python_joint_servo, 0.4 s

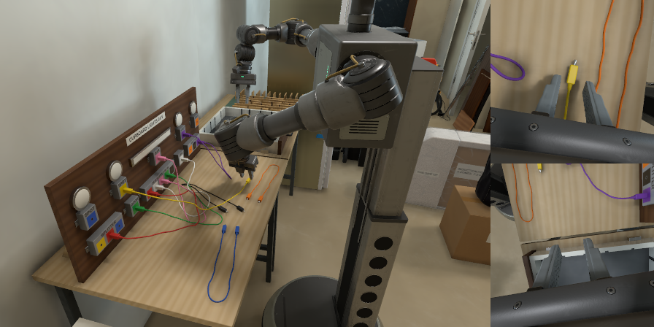R joints 93 80 -92 111 -80 13 40, 403 -469 1101, 4 27 -96, 99 -12 0, 32. L joints 60 -15 -100 65 -53 -12 53, 366 -203 865, -13 -39 -91, -95 32 0, 32. Torso joints 886. Base. Camera 297 962 1572, 6 -87 -49, -100 -6 0
right.servo_j([1.627, 1.388, -1.613, 1.940, -1.401, 0.227, 0.692])
right.gripper.move(0.032)
left.servo_j([1.041, -0.258, -1.750, 1.143, -0.934, -0.213, 0.932])
left.gripper.move(0.032)
torso.move(0.886)
base.move(0.000, 0.000, 0.000)

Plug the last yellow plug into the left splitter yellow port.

left.servo_j([0.993, -0.306, -1.786, 1.021, -0.881, -0.191, 0.865])
